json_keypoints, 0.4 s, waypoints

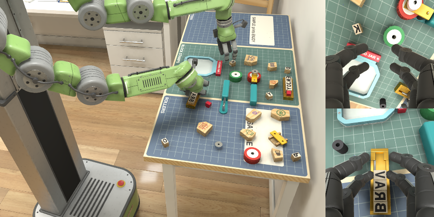R 505 285 44, 0 66 -75, 100 0 0, 30, tips 18 -23 146, 18 23 147, -18 18 147, -18 -18 147. L 597 460 107, 14 8 -99, 49 -87 0, 37, tips 18 26 147, 18 -27 147, -18 -27 147, -18 27 146. Base. Camera 776 -738 916, -28 68 -68, 94 33 -6
{"right": {"points": [504.9, 206.3, 134.1, 479.7, 284.9, 43.5, 530.1, 285.1, 43.7], "thumb": [18.4, -23.2, 146.3], "index": [18.4, 23.2, 146.6], "middle": [-18.4, 18.2, 147.5], "ring": [-18.4, -18.0, 147.2]}, "left": {"points": [580.2, 450.4, 225.8, 611.2, 435.0, 107.4, 583.4, 484.8, 107.4], "thumb": [18.4, 26.2, 146.6], "index": [18.4, -26.9, 146.6], "middle": [-18.4, -26.6, 146.7], "ring": [-18.4, 26.8, 146.4]}, "base": [0.0, 0.0, 0.000]}

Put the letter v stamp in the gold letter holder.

{"right": {"points": [504.6, 205.8, 133.8, 476.7, 284.3, 43.0, 532.4, 284.6, 43.2], "thumb": [18.4, -26.2, 146.3], "index": [18.4, 26.2, 146.6], "middle": [-18.4, 21.0, 147.7], "ring": [-18.4, -19.9, 147.5]}, "left": {"points": [547.5, 443.6, 220.1, 603.1, 428.0, 111.1, 588.9, 483.1, 110.9], "thumb": [18.4, 26.8, 146.6], "index": [18.4, -27.4, 146.5], "middle": [-18.4, -26.7, 146.6], "ring": [-18.4, 27.5, 146.6]}}
